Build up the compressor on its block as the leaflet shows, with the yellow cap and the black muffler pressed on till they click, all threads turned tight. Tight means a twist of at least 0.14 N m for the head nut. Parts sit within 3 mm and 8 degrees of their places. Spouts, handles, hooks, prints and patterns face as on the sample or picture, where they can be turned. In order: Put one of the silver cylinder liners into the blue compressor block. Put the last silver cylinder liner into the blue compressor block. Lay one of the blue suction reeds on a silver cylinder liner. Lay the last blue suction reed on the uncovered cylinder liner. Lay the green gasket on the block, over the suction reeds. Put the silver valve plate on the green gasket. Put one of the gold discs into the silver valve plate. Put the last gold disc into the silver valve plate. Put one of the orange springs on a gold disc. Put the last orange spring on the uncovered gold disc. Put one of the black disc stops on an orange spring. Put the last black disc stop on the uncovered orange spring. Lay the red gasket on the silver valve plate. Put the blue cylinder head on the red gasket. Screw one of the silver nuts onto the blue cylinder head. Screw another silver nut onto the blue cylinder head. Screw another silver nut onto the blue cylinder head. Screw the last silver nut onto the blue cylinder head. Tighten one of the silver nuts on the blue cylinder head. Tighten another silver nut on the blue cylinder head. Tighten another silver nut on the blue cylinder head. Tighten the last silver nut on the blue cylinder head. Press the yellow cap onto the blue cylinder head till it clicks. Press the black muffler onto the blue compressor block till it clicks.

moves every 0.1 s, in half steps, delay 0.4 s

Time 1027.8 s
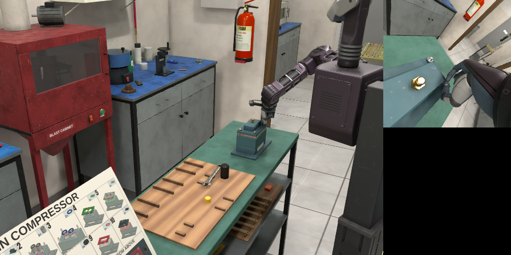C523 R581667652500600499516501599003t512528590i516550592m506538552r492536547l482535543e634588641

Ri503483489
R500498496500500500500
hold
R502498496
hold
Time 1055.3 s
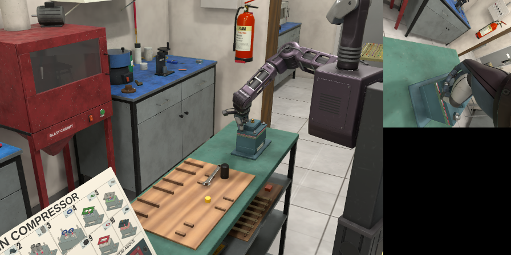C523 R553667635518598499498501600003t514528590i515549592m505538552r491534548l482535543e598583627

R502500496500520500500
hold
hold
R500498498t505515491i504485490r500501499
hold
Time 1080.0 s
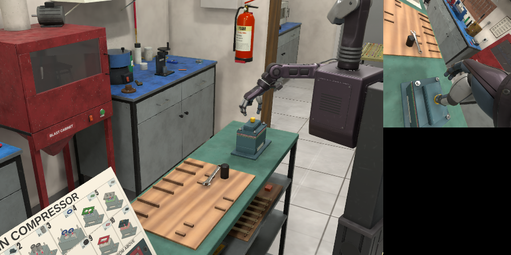C523 R561649632501600501402501483048t512509604i520570605m505569605r491534555l482533550e648604640

R445538395500524500500
R445538395500524500500
R445538393500524500500e403542452
R449536399500522500500e401514455
R451532405500520502500e399492455
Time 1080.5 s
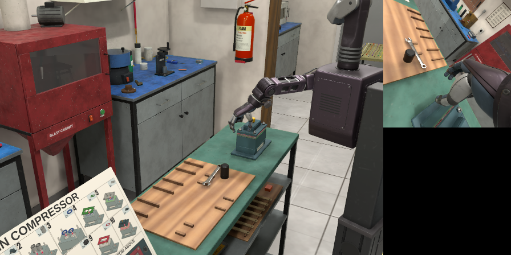C523 R548658607502600500400502503048t512509604i520570605m505570605r491534555l482533550e628616635

R461526424500518502500e415482460
R472518446500512500500e438482468
R486510469500506500500e465488480
R495504486500502500500
hold
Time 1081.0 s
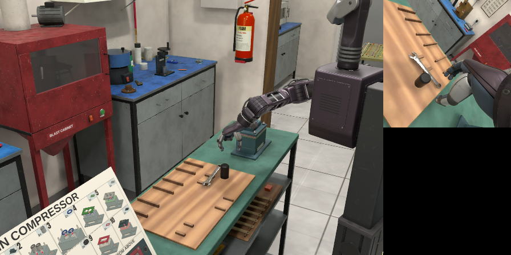C523 R534667582501600500402501522048t512509604i520570605m505570605r491534555l482533550e604619624

hold
hold
hold
hold
R502502500
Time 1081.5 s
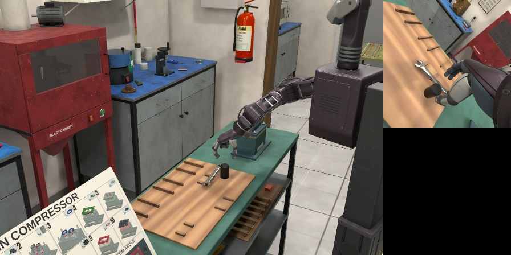C523 R532669577501600500403501526048t512509604i520570605m505570605r491534555l482533550e599618621

hold
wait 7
R500518498
R500536500
R500544500
R500538498
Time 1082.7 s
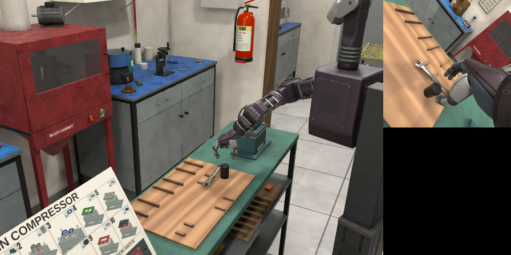C523 R532669577501600500403501526048t512509604i520570605m505570605r491534555l482533550e600618622

R500532498
R500524498
R500514498
hold
R500500498
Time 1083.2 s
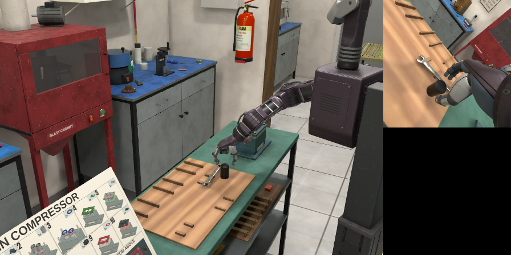C523 R532678577501600500403501526048t512509604i520570605m505570605r491534555l482533550e601623620

Rt500506500i500495500m500495500
hold
R500500498i500495500m500495500
Rt500504500i500495500m500495500
Rt500504500i500495500m500495500
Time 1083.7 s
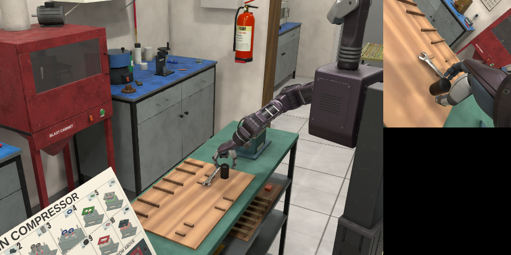C523 R532680577501600500403501526047t512509604i520569605m505569605r491534555l482533550e602624619

Ri500495500m500495500
Rt500504500i500495500m500495500
Rt500504500i500495500m500495500
Rt500501500i500499500m500499500
Rt501508498i499497499m500497498r500500499
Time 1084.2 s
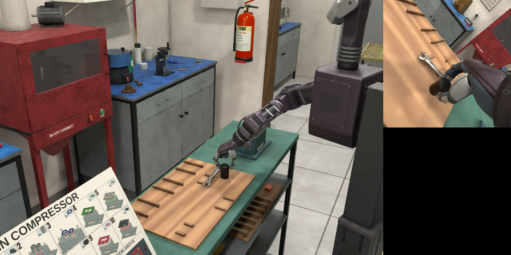C523 R532681577501600500403501526031t512517604i520561605m505561605r491534555l482533550e602624619

Rt502515496i499495498m500495497r500500497l500500498
Rt502519495i499492498m500492497l501500498
Rt501517496
Ri499490498m500491498r500500498l501501498
Rr500500498
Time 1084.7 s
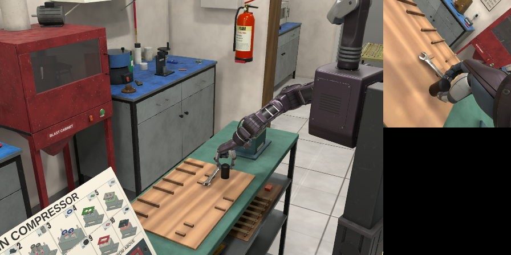C523 R532680577501600500403501526028t513518604i520559605m505559605r491534554l482533549e602624619

Ri499491498r500500498l500500498
hold
Rt502517496r500500498l500500498
R500486500
R502466502e495476510
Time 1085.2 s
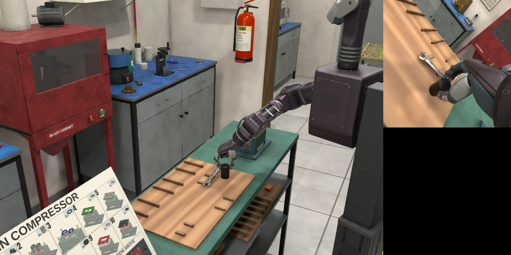C523 R532681577501600500403501526027t512518604i520558605m505558605r492534551l482534546e602624619

R511450515r500501498l500501498
R525446540
R537446566
R544446581
R548446587e576446555
R550446587502500500500r500501499e579444549
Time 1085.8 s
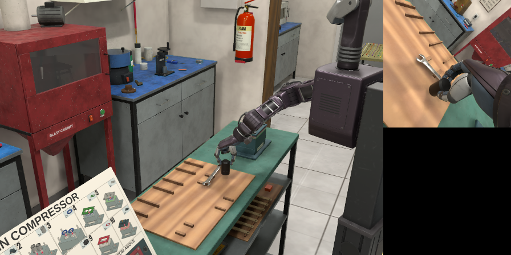C523 R533674580501600500403501526027t513518604i520558605m505558605r492534548l482534544e604619624

R550446587e587444544
R550446587e587448534
R548444587
R548444589
R548444587
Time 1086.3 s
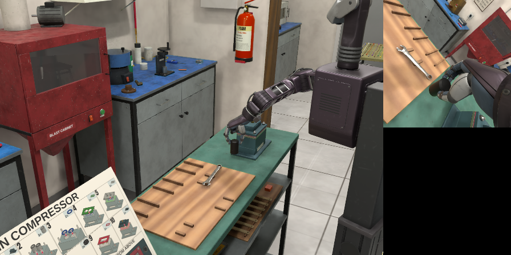C523 R545660601501600500403501526027t513518604i520558605m505558605r492535547l482535543e623606637

R548444589
R550450589
R550460593500502500500
R553476597e570478493
R555494599
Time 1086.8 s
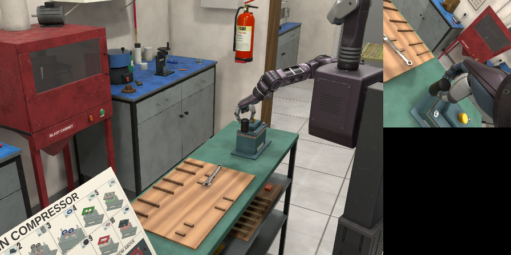C523 R557646623501600500403501526027t513518604i520558605m505558605r492536547l482535543e645595641

R553514597
R548538591
R541564577
R532586556
R520596535
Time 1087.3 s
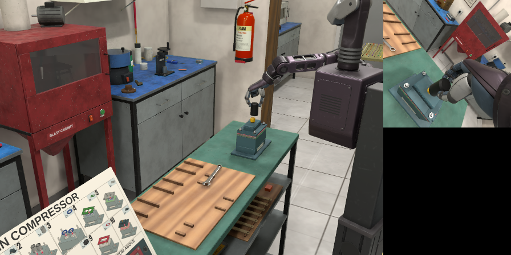C523 R571640648500600500404500527027t513518604i520558605m505558605r492536547l482535543e661591639

R509596519e490530499
R505582508
R502560502
R500534498
R500514496
